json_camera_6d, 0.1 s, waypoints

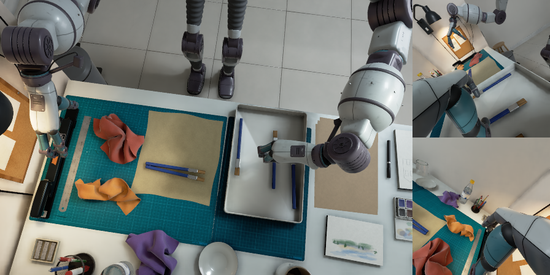R -390 -26 853, -1 29 96, -14 95 -29, 119, tips 21 -14 152, 30 130 154, 6 130 155. L 224 65 984, -12 28 95, 99 14 9, 36, tips 23 -19 145, 23 -95 143, 9 -55 92. Base. Camera 1038, 1 -29 -96
{"right": {"position": [-0.390, -0.026, 0.853], "rotation": [0.991, 0.134, -0.029, -0.137, 0.947, -0.289], "gripper": 0.119, "thumb": [0.021, -0.014, 0.152], "index": [0.030, 0.130, 0.154], "middle": [0.006, 0.130, 0.155]}, "left": {"position": [0.224, 0.065, 0.984], "rotation": [0.107, -0.951, 0.289, 0.987, 0.138, 0.087], "gripper": 0.036, "thumb": [0.023, -0.019, 0.145], "index": [0.023, -0.095, 0.143], "middle": [0.009, -0.055, 0.092]}, "base": [0.000, 0.000, 0.000]}

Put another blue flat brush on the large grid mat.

{"right": {"position": [-0.390, -0.026, 0.853], "rotation": [0.990, 0.134, -0.032, -0.138, 0.948, -0.289], "gripper": 0.119, "thumb": [0.021, -0.014, 0.152], "index": [0.030, 0.130, 0.154], "middle": [0.006, 0.130, 0.155]}, "left": {"position": [0.230, 0.066, 0.986], "rotation": [0.099, -0.953, 0.288, 0.992, 0.117, 0.044], "gripper": 0.021, "thumb": [0.024, -0.030, 0.133], "index": [0.025, -0.083, 0.135], "middle": [0.009, -0.055, 0.092]}, "base": [0.000, 0.000, 0.000]}
